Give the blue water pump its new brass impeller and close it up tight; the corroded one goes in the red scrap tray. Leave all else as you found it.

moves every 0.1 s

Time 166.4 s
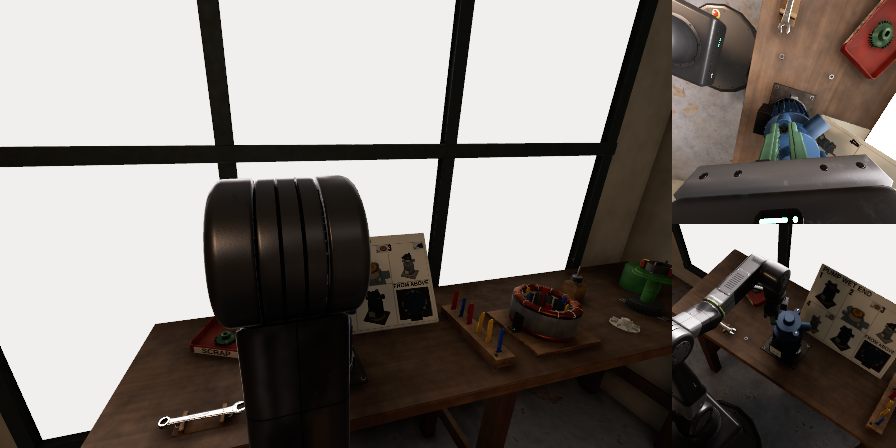C518 R487592388500600500443500582012e492517297

R500500500500558500500
R500500500500558500500
R499500500500558500500
R499500500500559500500
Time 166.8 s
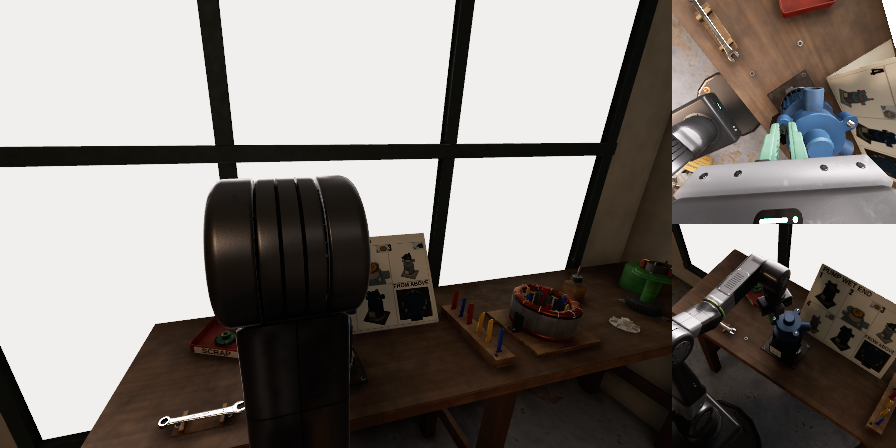C518 R487592388500600500526500597012e492517297

R500500501500559500500
R500500501500558500500
R500500501501558500500
R500500501501558500500
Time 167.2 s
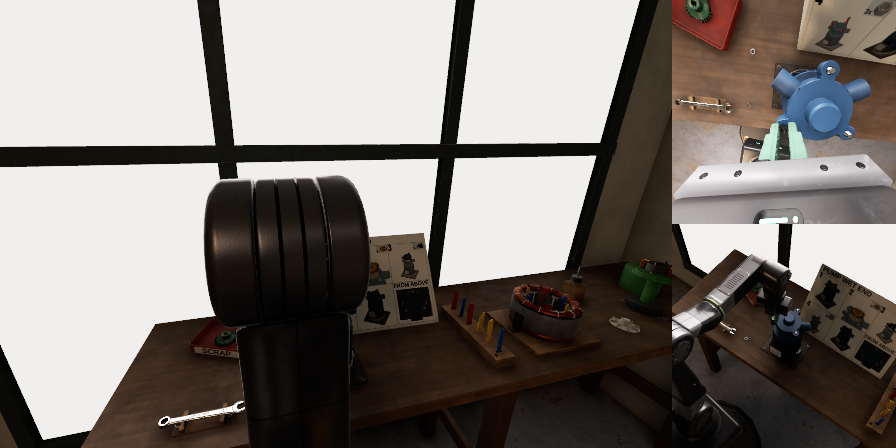C518 R487592388500600499591500542012e492517297

R500500501500558500500
R500500501500558500500
R500500501501558500500
R501500501501558500500
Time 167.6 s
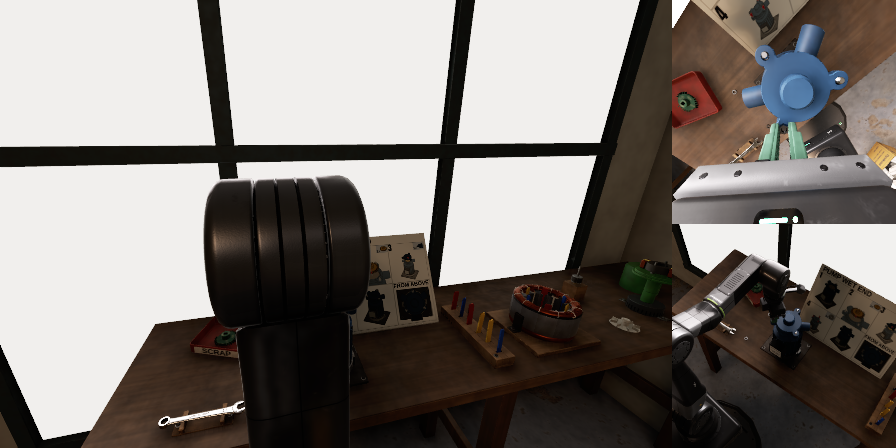C518 R486592388500600500591500458012e492517297

R501500501500558500500
R501500501500558500500
R501500501500559500500
R501500501500559499500
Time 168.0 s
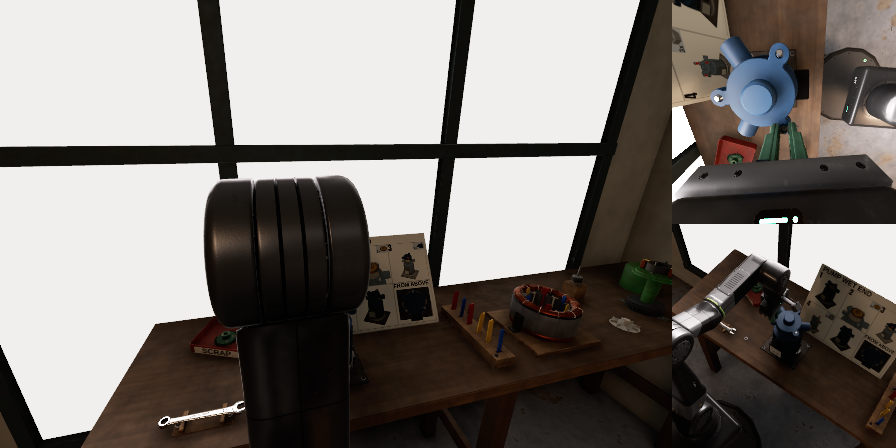C518 R486592388499600500526500403012e492517297

R501500500500558499500
R501500500501558500500
R501500500501554500500
R501500500500534500500
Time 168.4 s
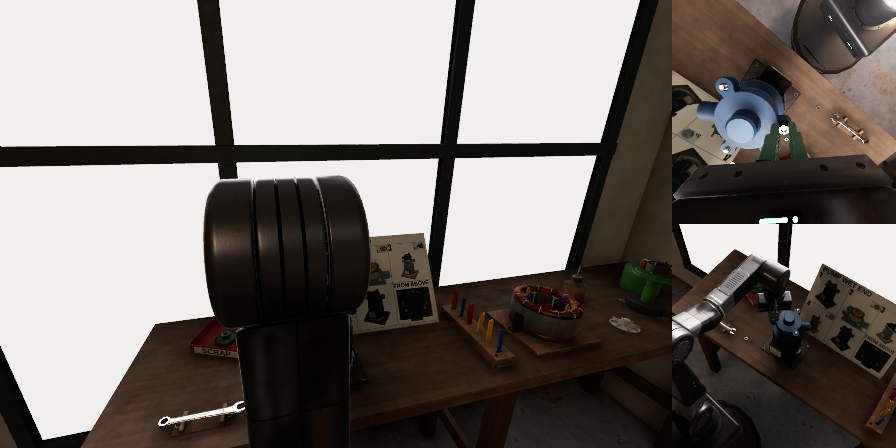C518 R486592388500600500436500424012e492517297

hold
R501500500500502500500
hold
hold
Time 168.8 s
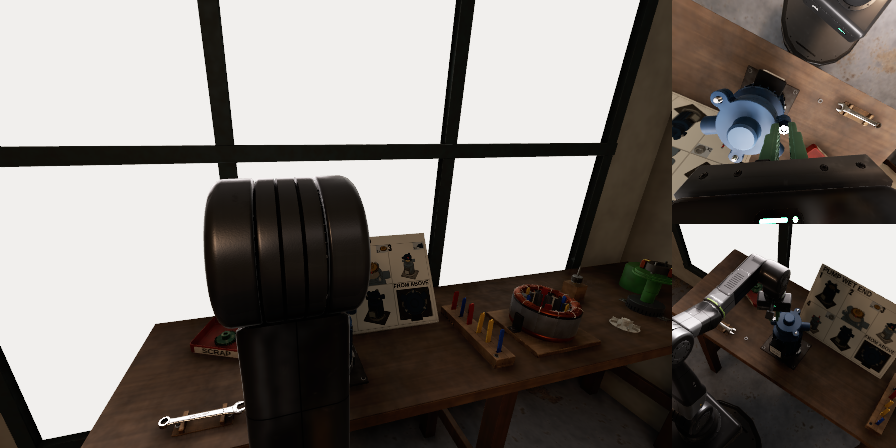C518 R486592388500600500427500431012e492517297

R501500500500499499510
R501500500500499500509
R501500500500500500500
hold
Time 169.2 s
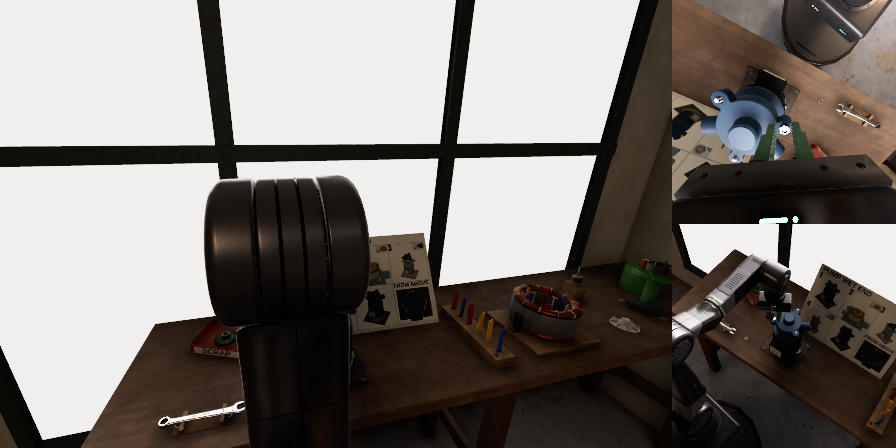C518 R487592388500600500428500431022e492517297

R500499499500496500500
R500499499500475500500
R500499499500454500500
R500500499500444500500
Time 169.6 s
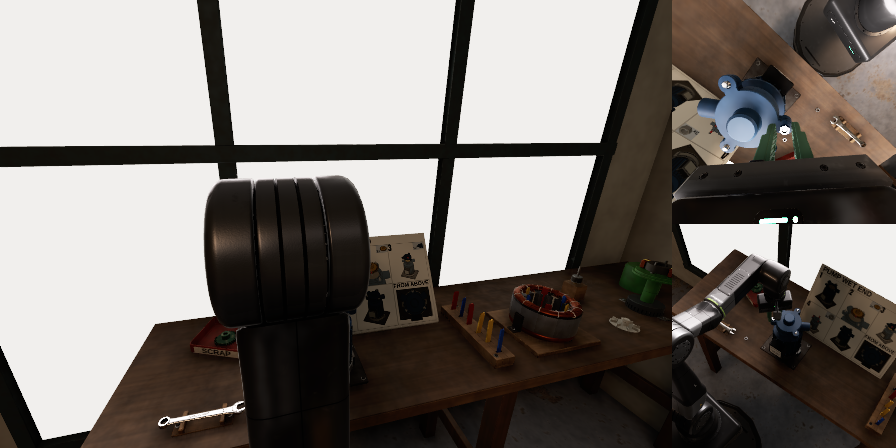C518 R487592388500600500456500410021e492517297

R500500500500442500500
R500500500500442500500
R500500499500442500500
R500500499500442500500
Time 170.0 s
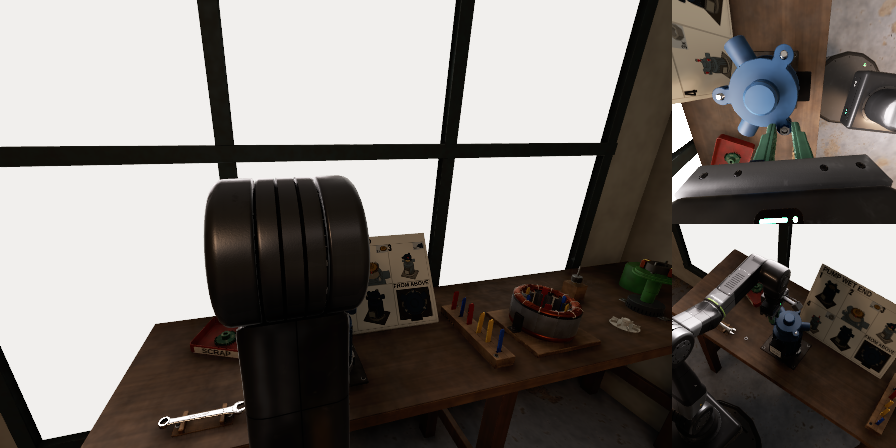C518 R487592388500600500530500405021e492517297

R500499499500442500500
R500499500500442500500
R500499500500442500500
R500500500500442500500
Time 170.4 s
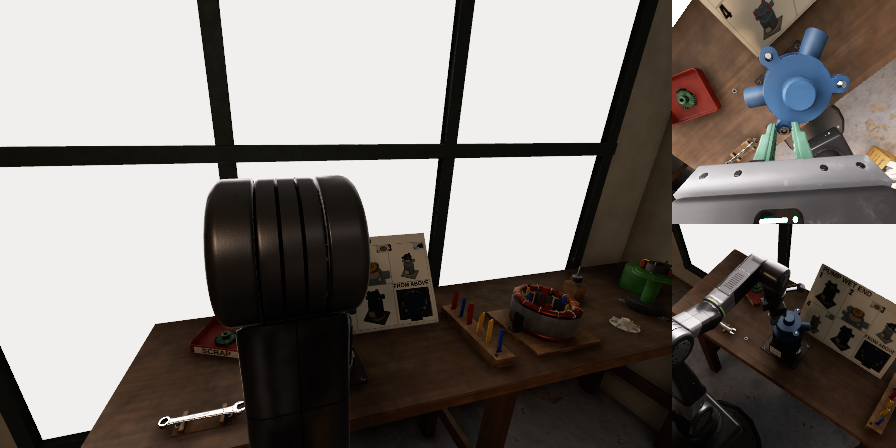C518 R487592388500600500596500472021e492517297

R500500499500441500500
R501500499500441500500
R501500499500442500500
R500500500500442500500
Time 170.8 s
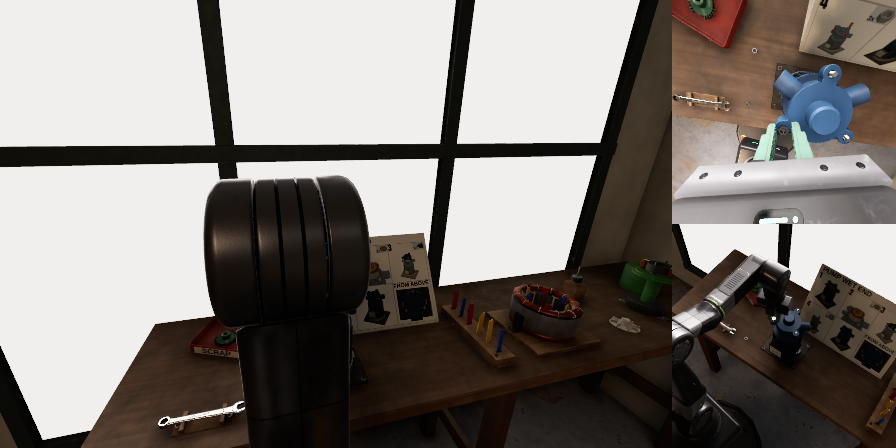C518 R487592388500600500583500556021e492517297

R500499500500442500500
R500499499500442500500
R500500499500442500500
R500500499500442500500
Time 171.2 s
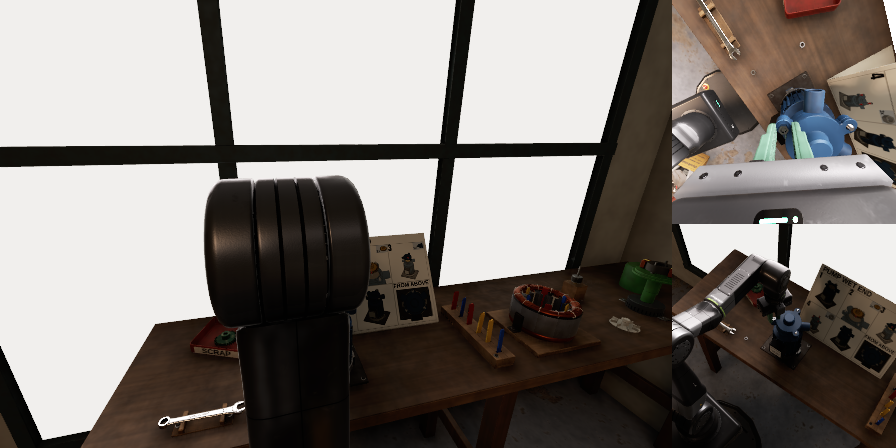C518 R487592388500600500511500599021e492517297

R500500500501442500500
R500499500501442500500
R500499499500442500500
R500500499500442500500
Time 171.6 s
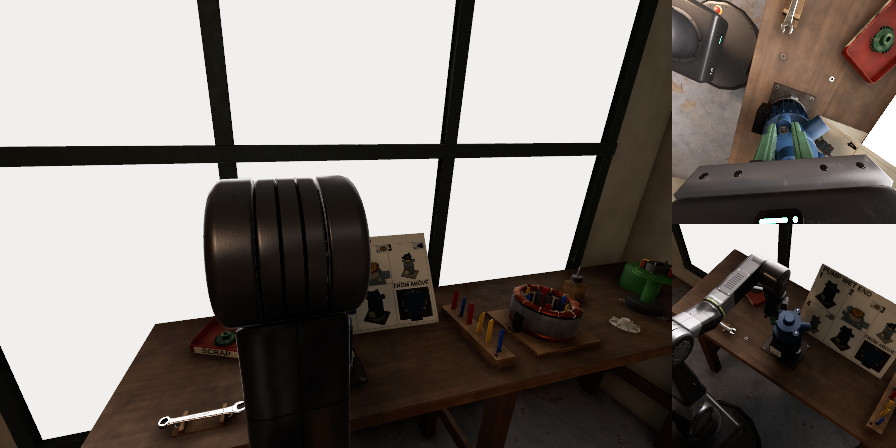C518 R487592388500600500431500572021e492517297

R500500500500446500479
R500499500500466500500
R500500499500487500500
R500500499
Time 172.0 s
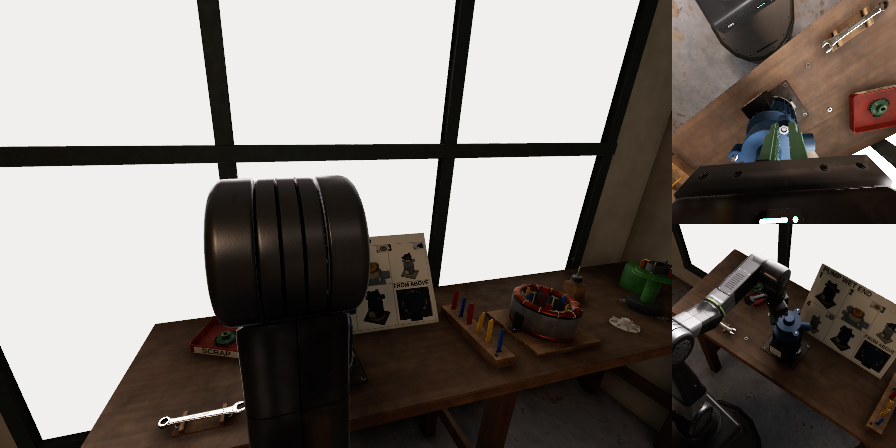C518 R487592388500600500404500528012e492517297

R500500499500504500500
R500500499500525500500
R500500499500547500500
R500500499500556500500
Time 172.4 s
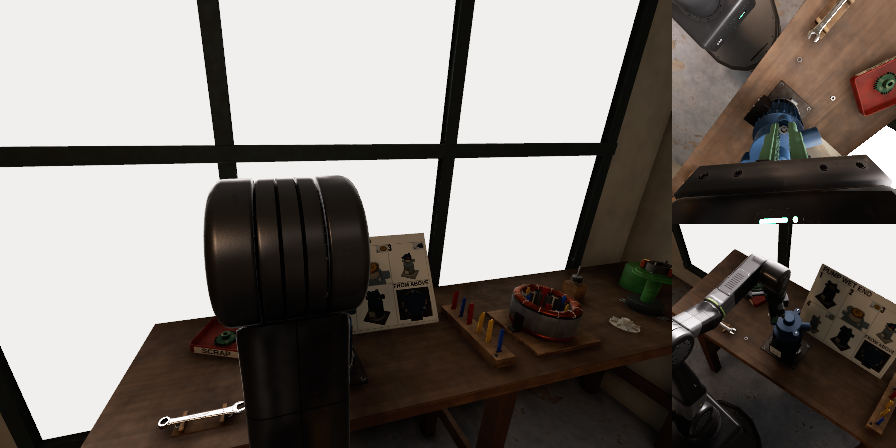C518 R487592388500600500420500560012e492517297

R500500499500558500500
R500500500500558500500
R500500500500558500500
R500500500500558500500
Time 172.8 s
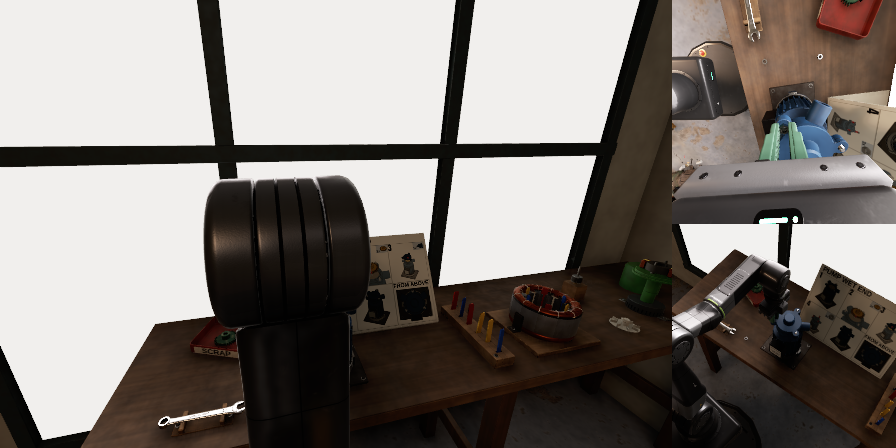C518 R487592388500600500494500600012e492517297

R499500500500558500500
R499500500500558500500
R500500500500558500500
R500500501500558500500
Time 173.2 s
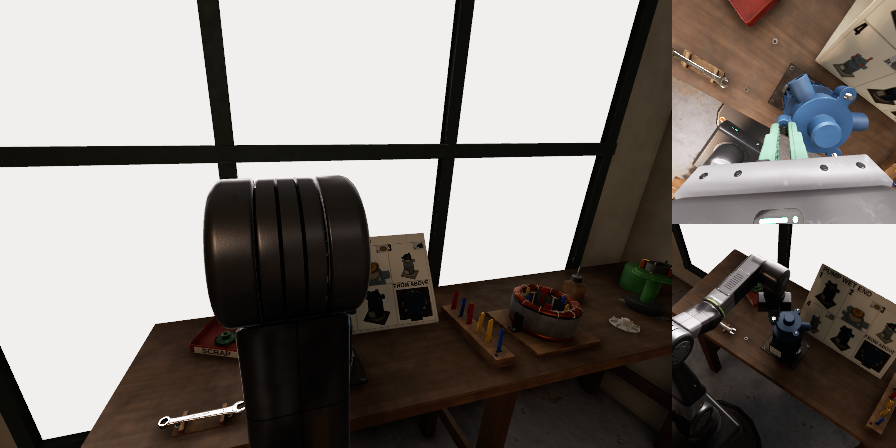C518 R487592388500600500564500577012e492517297

R500500501500558500500
R500500501501559500500
R500500501501559500500
R500500501500558500500
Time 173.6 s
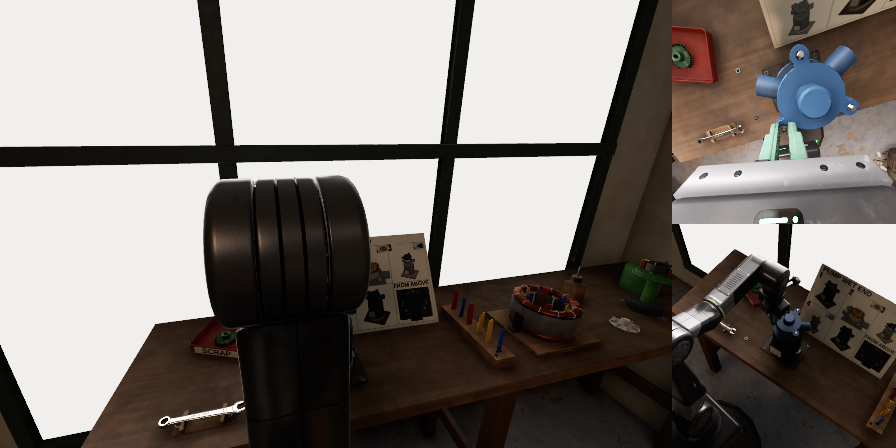C518 R487593388500600500599500489012e492517297

R500500501500558500500
R501500501501558500500
R501500501501558500500
R501500501501558500500
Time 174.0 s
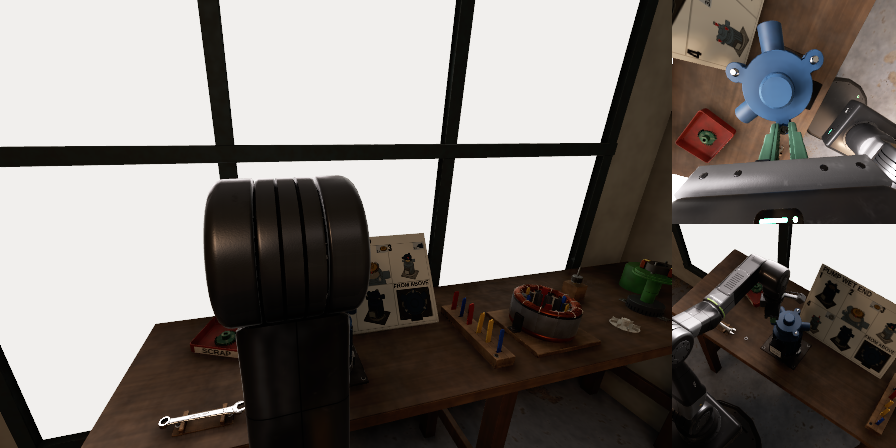C518 R486593388500600500555500417012e492517297

R501500501500558500500
R501500501500558500500
R501500500500558499500
R501500500500558499500
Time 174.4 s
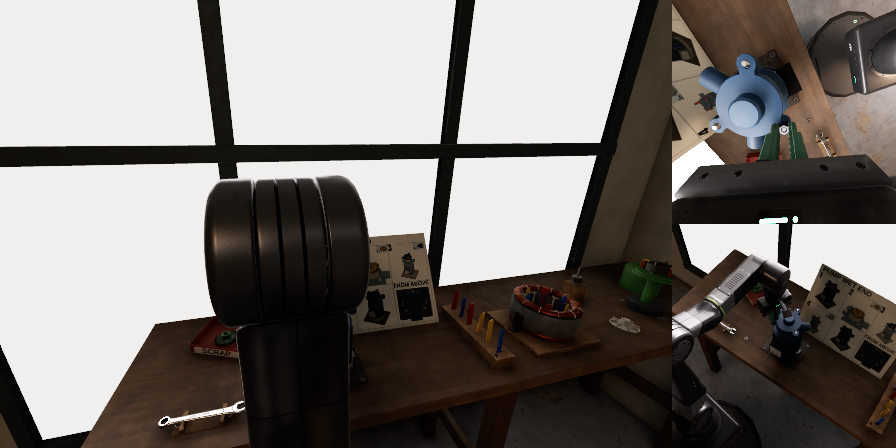C518 R486593388500600500472499404012e492517297

R501500500501555500500
R501500500501534500500
R501500500500512500500
hold
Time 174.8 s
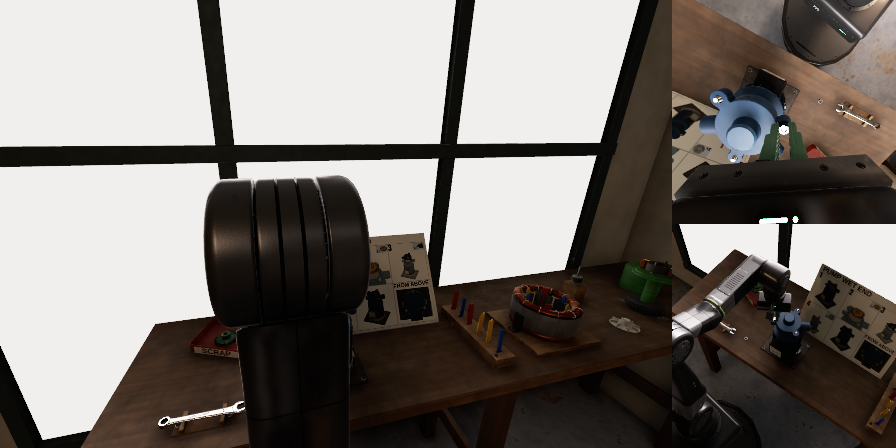C518 R486593388499600500428500431012e492517297

hold
R501500500500500499510
R501500500500500499509
hold
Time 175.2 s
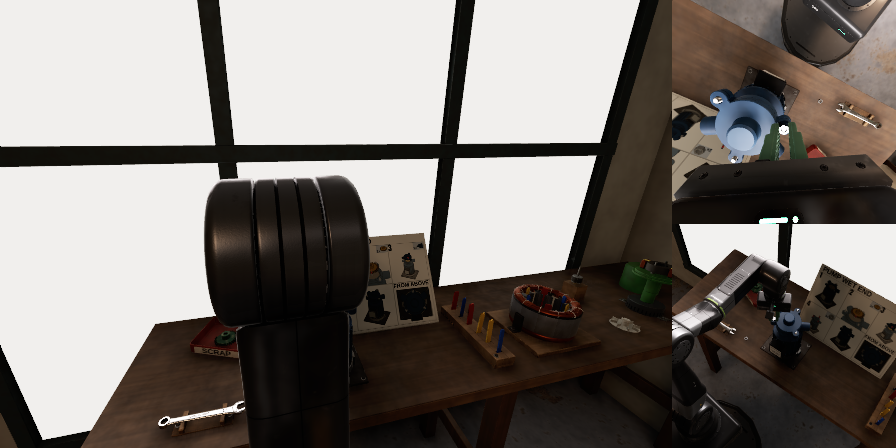C518 R487593388500600500427500431018e492517297

hold
R500500499500495500500
R500499499500475500500
R500499499501454500500
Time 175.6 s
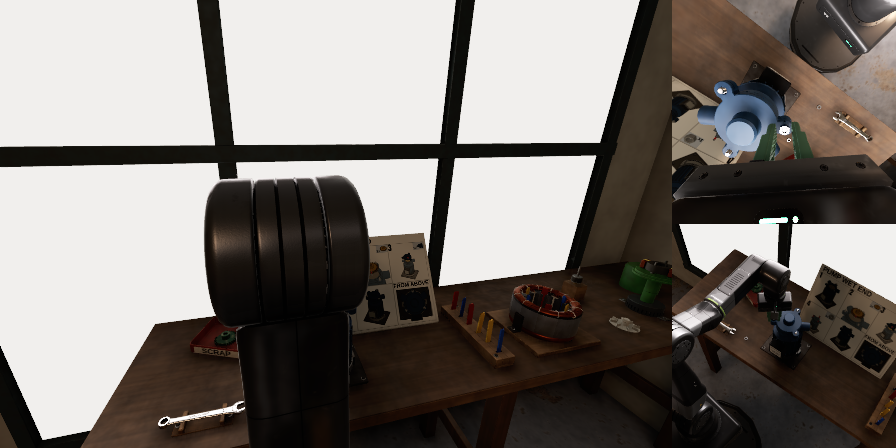C518 R487593388500600500447500415021e492517297

R500500500501444500500
R500500499500442500500
R500500499499442500500
R500499500500442500500
